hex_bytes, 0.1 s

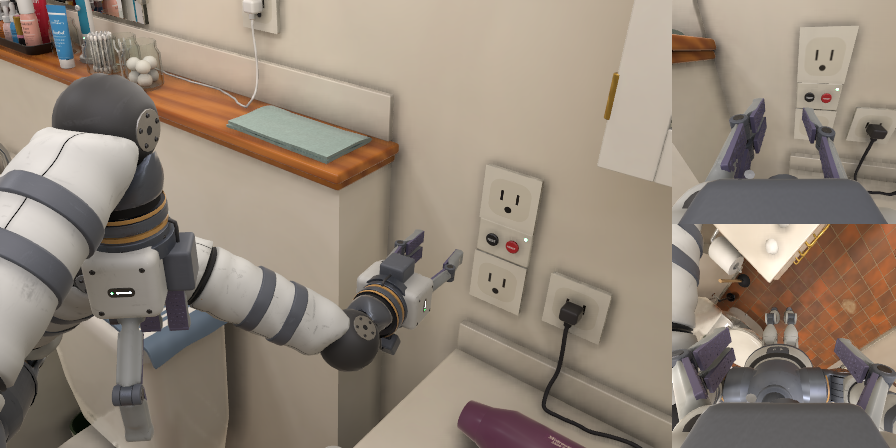R -155 393 414, 0 100 0, 8 0 -100, 120. L 137 484 751, 53 5 85, 85 0 -53, 48. Camera 1573, 0 50 87, 100 0 0

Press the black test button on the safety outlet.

80080080080080080000080080080080080080099D
